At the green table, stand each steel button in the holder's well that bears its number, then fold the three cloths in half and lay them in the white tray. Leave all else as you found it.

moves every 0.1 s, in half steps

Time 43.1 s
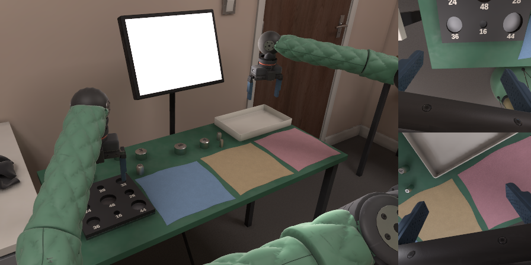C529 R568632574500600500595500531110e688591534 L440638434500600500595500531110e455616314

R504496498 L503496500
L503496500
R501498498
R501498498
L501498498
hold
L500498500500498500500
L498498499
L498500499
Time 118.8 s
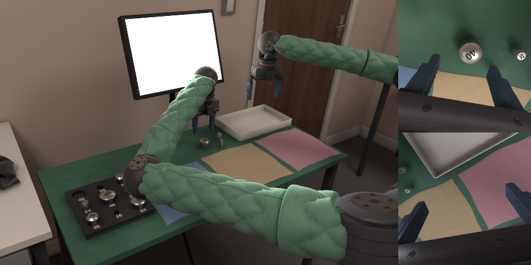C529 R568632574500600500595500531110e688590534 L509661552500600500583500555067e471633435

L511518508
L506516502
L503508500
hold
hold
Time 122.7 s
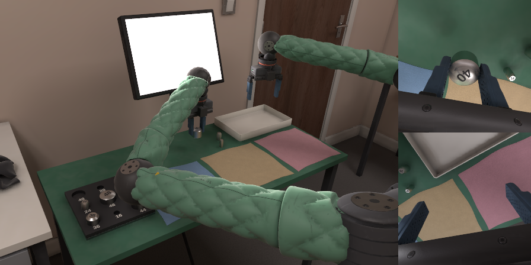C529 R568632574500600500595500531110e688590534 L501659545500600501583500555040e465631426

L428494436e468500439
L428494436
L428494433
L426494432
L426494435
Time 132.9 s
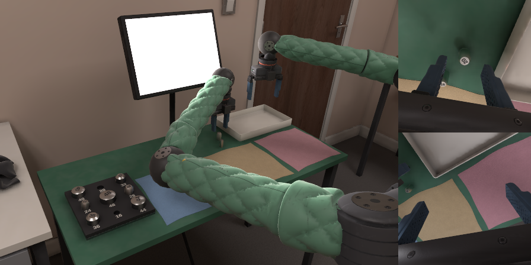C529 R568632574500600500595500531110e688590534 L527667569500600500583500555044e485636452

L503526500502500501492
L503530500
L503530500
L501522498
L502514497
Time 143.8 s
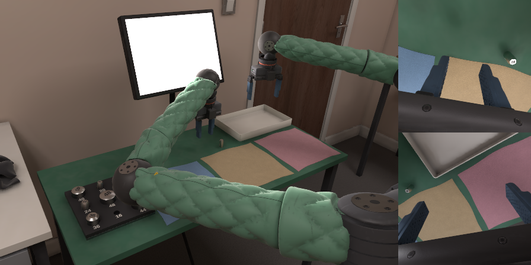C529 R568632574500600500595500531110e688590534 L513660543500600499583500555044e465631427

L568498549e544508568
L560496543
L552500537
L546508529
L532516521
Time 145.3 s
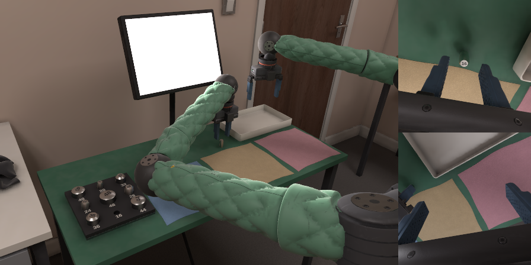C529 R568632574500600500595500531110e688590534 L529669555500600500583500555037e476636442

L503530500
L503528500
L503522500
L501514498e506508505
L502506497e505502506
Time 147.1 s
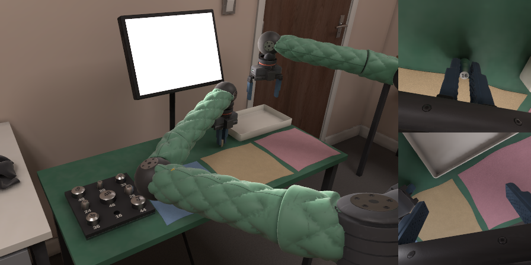C529 R568632574500600500595500531110e688590534 L529675555500600500583500555015e476638441

L503456500
L502448497
L498442493
L491440486
L475456466
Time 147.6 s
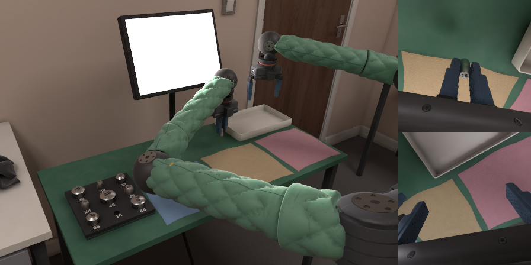C529 R568632574500600500595500531110e688590534 L527661553500600500583500555015e475633442

L460476443
L445490426e456500435
L437494420e456498429
L438496419e456500422
L440496417
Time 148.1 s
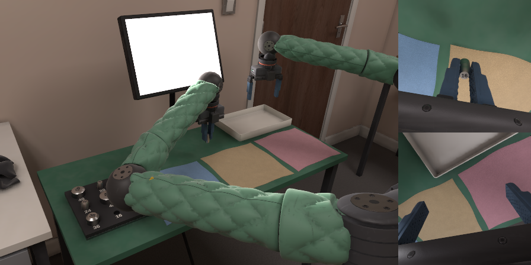C529 R568632574500600500595500531110e688590534 L511659533500600501583500555015e463631422

L437496418
L437498418
L438496419
L438496419
L438496419
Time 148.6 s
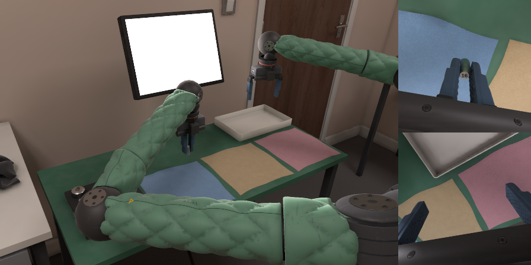C529 R568632574500600500595500531110e688590534 L493660510500600501583500555015e452629396

L440496420e478482413
L440496420
L438496419
L438496419
L440496420
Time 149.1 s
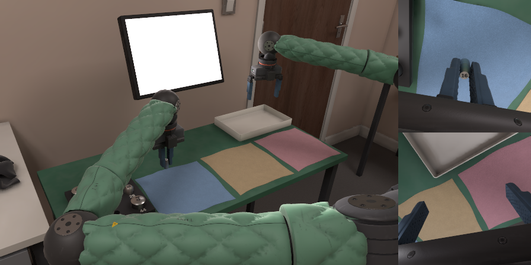C529 R568632574500600500595500531110e688591534 L476660488500600500583500555015e447623369

L437496418
L438496419
L440496420
L440496420
L440496423
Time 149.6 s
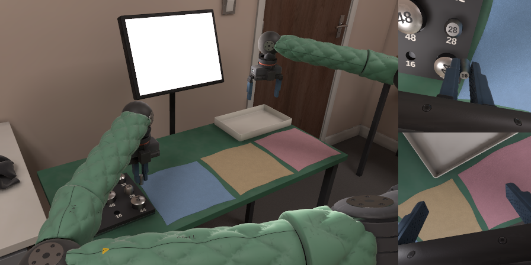C529 R568632574500600500595500531110e688591534 L459660466500600500583500555015e448614342

L446496429
L452496437
L459498442
L464504451
L472514461
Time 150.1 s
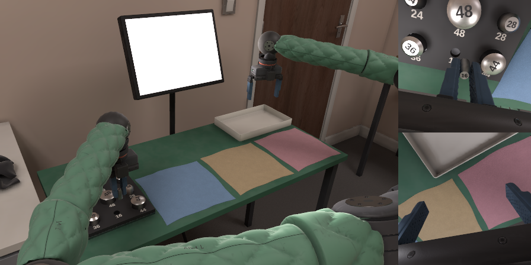C529 R568632574500600500595500531110e688591534 L447661451500600500583500555015e452606324

L484524475
L493530490
L500528497
L503522500
L503508500
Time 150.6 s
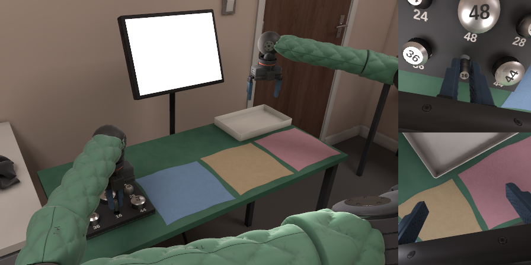C529 R568632574500600500595500531110e688591534 L445669448500600500583500555015e453605321

hold
hold
L504498498
L504504498
L502506497
L501504498
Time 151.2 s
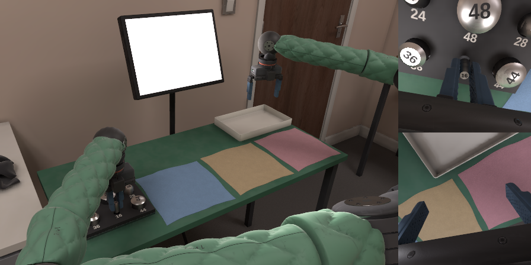C529 R568632574500600500595500531110e688591534 L445670448500600500583500555015e453605321

L501504498
L503506500
L503506500
L501504498
L501504498
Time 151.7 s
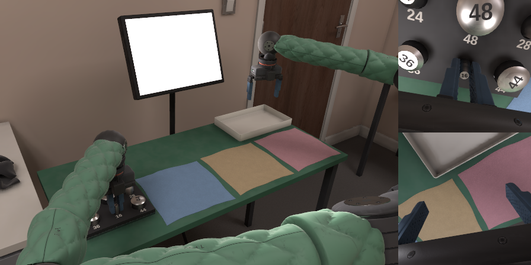C529 R568632574500600500595500531110e688591534 L445673448500600500583500555015e453605321

L502504497
L504502498
L503502500
hold
L501500498
L501496498
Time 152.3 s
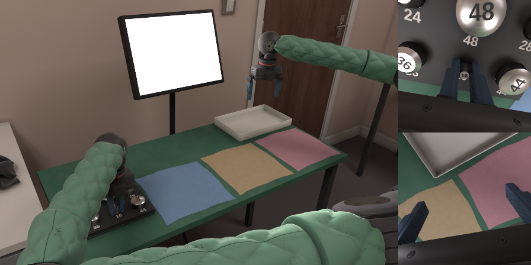C529 R568632574500600500595500531110e688591534 L445674448500600500583500555015e452605322

hold
hold
hold
hold
hold
L501496498500500500513
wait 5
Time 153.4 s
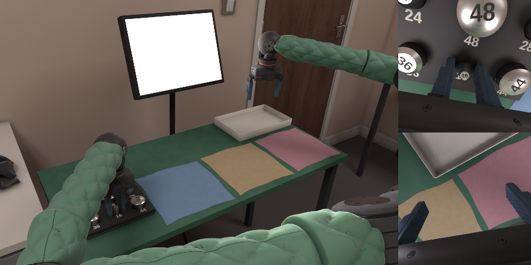C529 R568632574500600500595500531110e688591534 L445674448500600500583500555028e453605321

R502500494500496500500 L503488500
R503502490500492500500 L503476500
R504504488500488500500 L503468500
R504504485500484500500 L503460500
R503508482500482500500 L506454499500502500500
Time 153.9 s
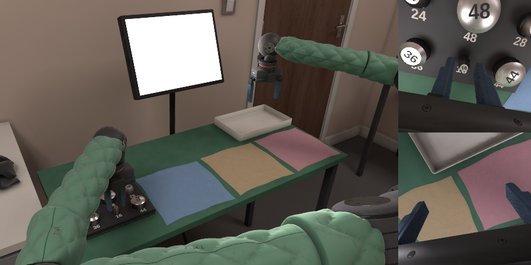C529 R568633571500600500592500540110e689592534 L445668448500600500583500555028e453605321

R504510478500480500496 L509450502500506500500
R504512475500476500500 L519448512500514500500
R502512474500474500491 L533454522500522500503
R502514471499470502500 L549470532500528500500
R503516470499468502494e497510500 L558484539500530500500
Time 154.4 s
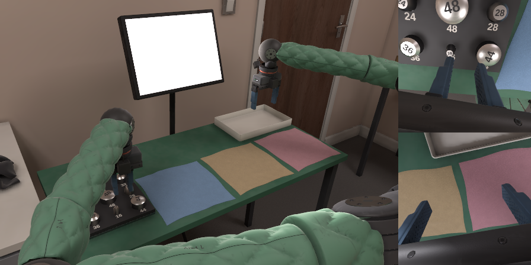C529 R569637565500600500580500560100e691595534 L452657452500600500591500541031e451606326

R504516468500468500500e497510500 L563494542500530500500
R502514467500468500494 L563496542500530500504
R501514468500468500500 L562496541500530500500
R504516468500468500494 L563496542500532500500
R504516471500470500500 L562496541500530500500
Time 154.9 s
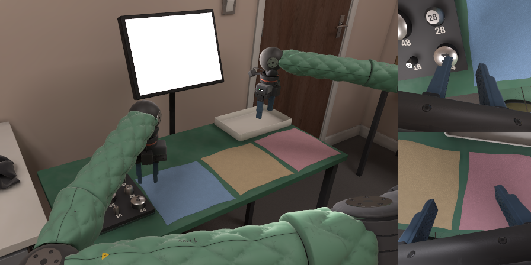C529 R569643557500600500558500581082e693597535 L468657464500600500599500514035e448614340

R504516468500468500494 L566498542500530500505
R504516468500468500500 L563498542500530500500e494528571
R502516467499468502494 L563496542500530500500
R503516470499468502500e494512501 L562494541502530501500
R503516470500468500494 L562496541502530501505
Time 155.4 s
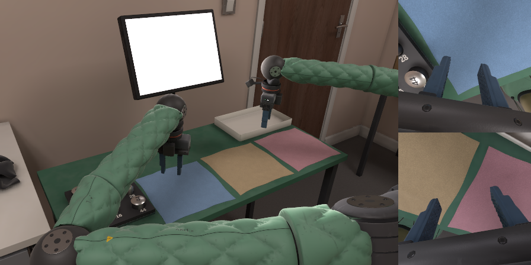C529 R569648548500600500530500595071e695600535 L485657476500600500599500484040e447621358

R502514467500468500500 L564496541500530500500
R501518468500468500494 L564498541500530500500
R502518471500468500500 L563498542500530500500
R503520472500468500494 L563498542500532500504
R504522475500468500500 L563496542500532500500
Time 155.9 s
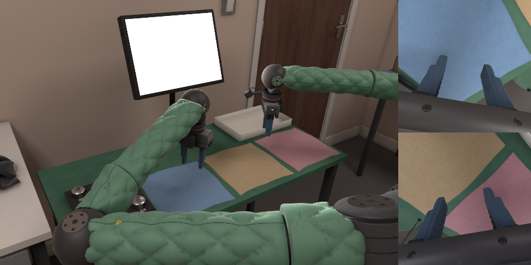C529 R569654541500600500500500600053e696604535 L502657488500600500590500456049e449628377

R504526475500468500500 L563496542500530500500
R502526477499468502500 L563496542500530500500e517518578
R502526481499468502500e490518500 L562496541500530500500
R502528484500466500500 L563496542500530500500
R502530487500468500497 L562498541500530500500
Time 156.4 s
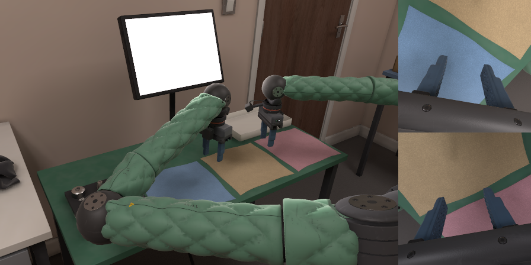C529 R570662535500600500469500595053e696608535 L518657501500600500574500432049e453632398

R501530488500470500500 L558502539502528501500e519492564
R502528491500472500500 L555510534503528500500e518482556
R502524494502478501500 L542524524501526498500e516502539
R502524494502484501500 L530538517500522500500
R502522497 L516542509500512500500
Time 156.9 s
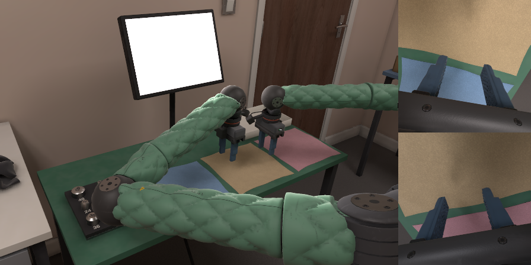C529 R570670533500600500448500585050e696612535 L531663509500600500554500416049e457632410

R501520498 L508542503
R501518498 L503538500
R501516498 L503534500
R503512500 L501528498
R503508500 L501522498
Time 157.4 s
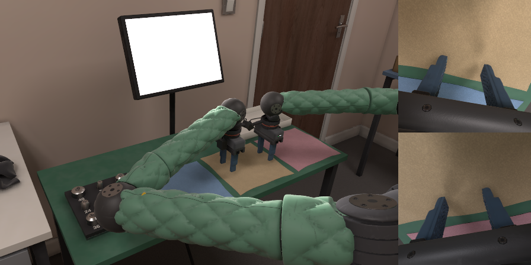C529 R569676534500600500447500585050e696615535 L531674510500600500553500415049e458637409

R503506500 L501518498
R501506498 L503514500
L503506500
hold
hold
hold
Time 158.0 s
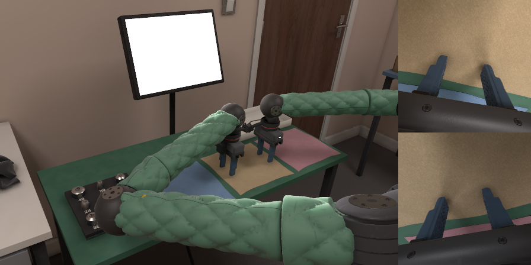C529 R569677534500600500447500585050e696616535 L531677510500600500553500415049e458638409

hold
R504496498
R504494498
R504494498
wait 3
R501500498 L501500498
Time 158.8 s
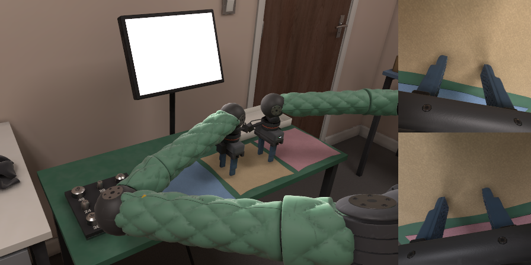C529 R570677533500600500447500585050e696616535 L531677510500600500553500415049e458638409

R498508499 L501506498
R500510500 L501508498
R500508500 L501506498
R503504500 L501502498
R501504498 L501504498
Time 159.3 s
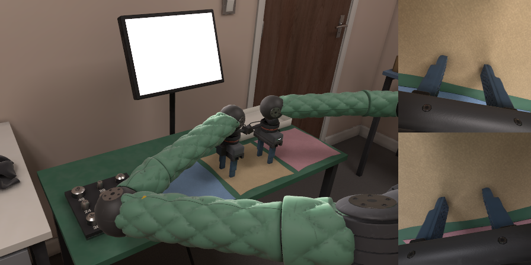C529 R569679533500600500447500585050e696617535 L531679510500600500553500415049e458639408

hold
L501502498
R503504500500500500496 L501502498500502500496
hold
R501502498
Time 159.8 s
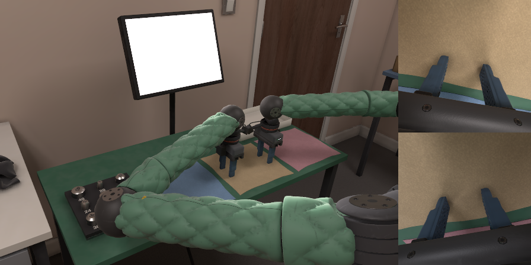C529 R569679533500600500447500585047e696617535 L531679510500600500553500415046e458639408

hold
R501502498500500500494 L501502498500500500494
hold
hold
hold
R503502500499500502494 L501502498499500502494
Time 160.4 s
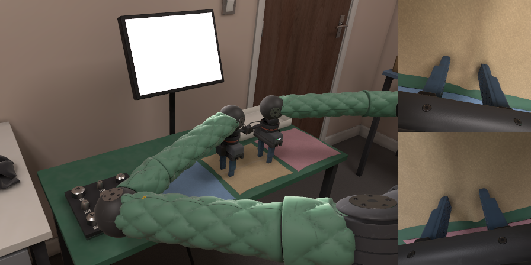C529 R569679533500600500447500585036e695617535 L531679510500600500553500415036e458639408

hold
R503502500500500500500
hold
R503502500500500500494 L501502498500500500494
hold
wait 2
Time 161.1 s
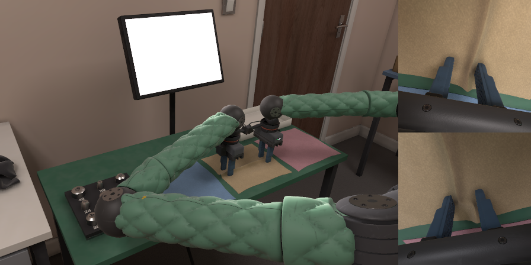C529 R569679534500600500447500585031e696618535 L531679510500600500553500415031e458639408

R503504500500500500494 L502502497500500500494
hold
R503502500
L503502500
R503502500500500500494 L503502500500500500494
hold
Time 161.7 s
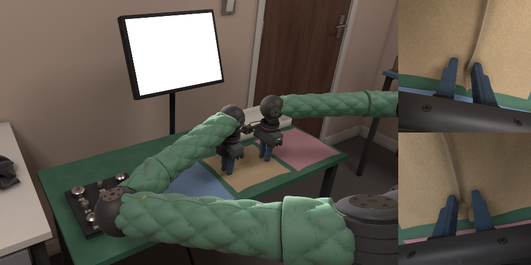C529 R569679534500600500447500585021e696618535 L531679510500600500553500415021e458639408

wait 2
R503504500500500500494 L501502498500500500495
hold
R503502500
hold
R503502500501500498494 L501502498499500502494
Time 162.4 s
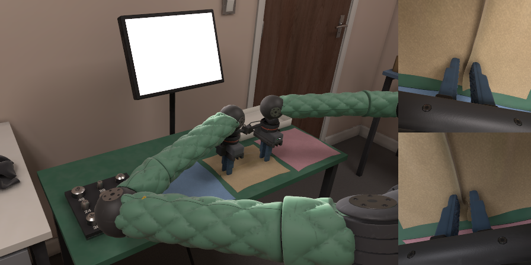C529 R569679534500600500447500585016e696618535 L531679510500600501553500415017e458639408

hold
R503502500500500500500
hold
R504504498500500500496 L501502498500500500496
hold
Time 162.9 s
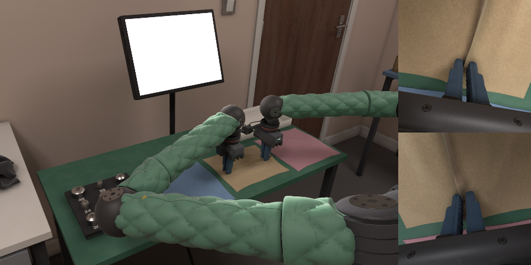C529 R569679534500600500447500585007e696618535 L531679510500600500553500415007e458639408

R503502500
hold
hold
R503504500
hold
hold
R503502500
hold
hold
hold
hold
R503504500
hold
R503502500
hold
hold
hold
R503504500
hold
R503502500
hold
hold
hold
R503504500
hold
R503502500
hold
hold
hold
R503504500
hold
hold
R503502500
hold
hold
hold
hold
R503504500
hold
R503502500
hold
hold
hold
R503504500
hold
hold
R503502500
hold
L501504498
L501502498
hold
R503504500
hold
R503502500
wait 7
R503496500 L501496498
R503490500 L501490498
R503480500 L500480500500500500495
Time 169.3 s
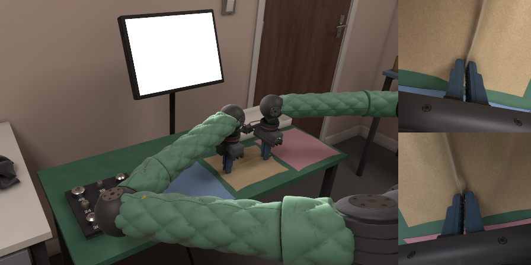C529 R569678534500600500447500585005e696618535 L531678510500600500553500415005e458639408

R502470497502500501495 L503470500
R502464497 L504462498
R502460497 L504458498
R501456498 L501456498
R503454500 L501454498
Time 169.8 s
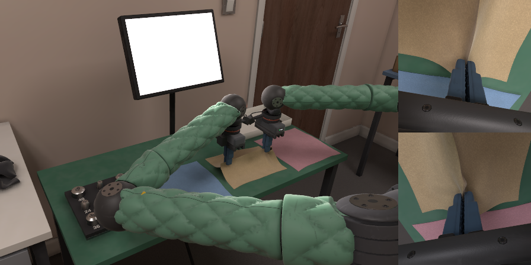C529 R569668533500600500447500585003e696613535 L531668510500600500553500415002e458635410

R503452500 L503452500
R501452498e492478501 L503452500
R501454498 L503454500e502484514
R503452500 L501452498e500478510
R503452500 L501452498e498466509
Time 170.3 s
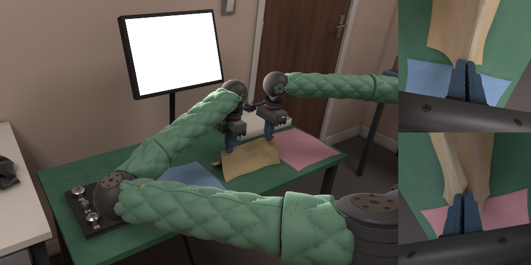C529 R570656534500600500447500585003e696606535 L531656510500600500553500415002e458630412

R501452498 L503452500e499458512
R501456498 L503454500e498468509
R503460500 L502458497
R503464500 L502466497e503486510
R501470498 L503470500e501478508
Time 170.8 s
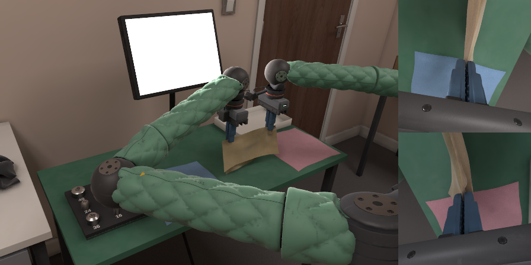C529 R569645534500600500447500585003e696600535 L531645510500600500553500415002e457621413

R502476497 L503476500e499478504
R504484498 L501482498e499480502
R503490500 L501488498
hold
hold
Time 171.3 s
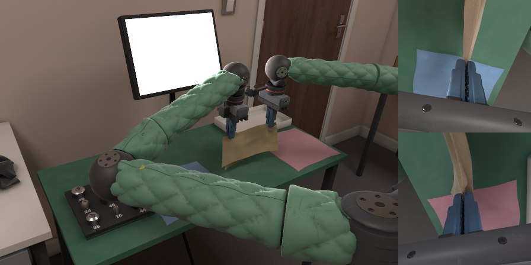C529 R569643534500600500447500585003e695599535 L531643510500600500553500415002e456616413

L503498500
hold
hold
hold
hold
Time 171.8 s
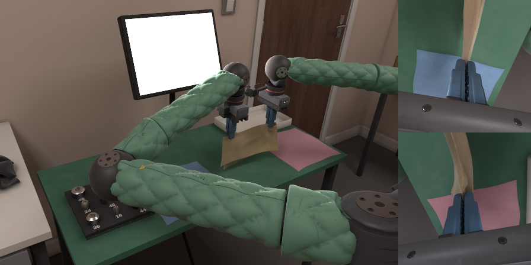C529 R569643534500600500447500585003e695599535 L531643510500600500553500415002e456616413

hold
hold
hold
hold
hold
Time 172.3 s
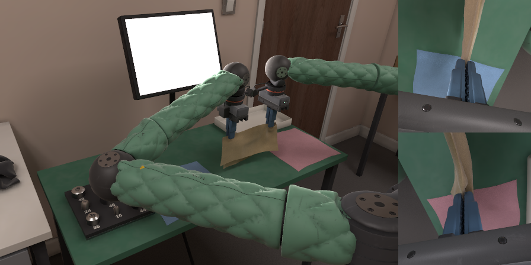C529 R569643534500600500447500585003e695599535 L531643510500600500553500415002e456616413

hold
hold
hold
hold
hold
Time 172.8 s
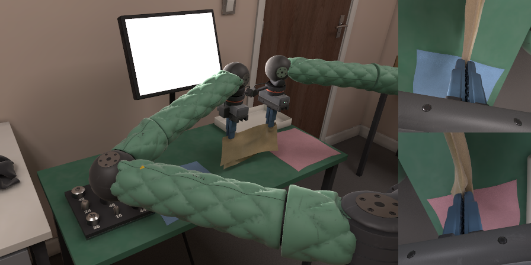C529 R569643534500600500447500585003e695599535 L531643510500600500553500415002e456616413

hold
hold
hold
hold
hold
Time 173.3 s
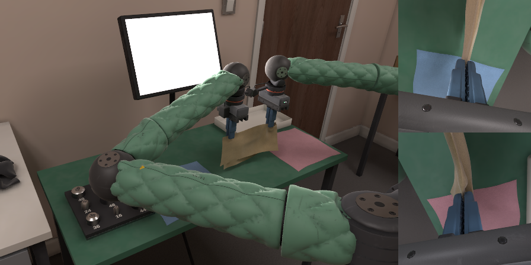C529 R569643534500600500447500585003e695599535 L531643510500600500553500415002e456616413

hold
hold
hold
hold
hold
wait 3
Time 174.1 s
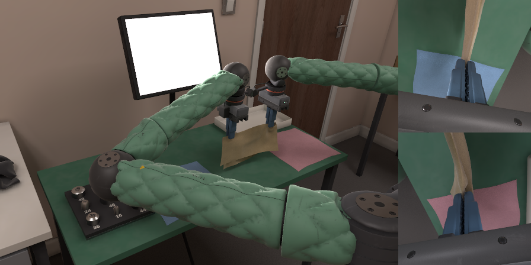C529 R569643534500600500447500585003e695599535 L531643510500600500553500415002e456616413

B502500500
B506500500
B512500500
B518500500
B522500500
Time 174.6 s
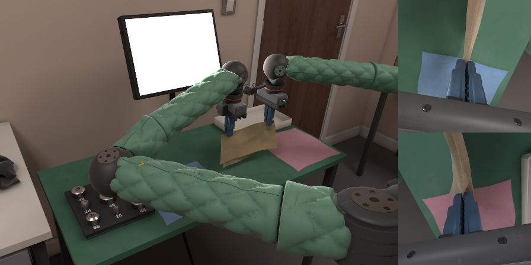C529 R568643538500600501447499585003e694599540 L530643514500600500553500415002e455616418

B524500500
R502494497500500500500 B527500500
B528500500
B527500500
B526500500
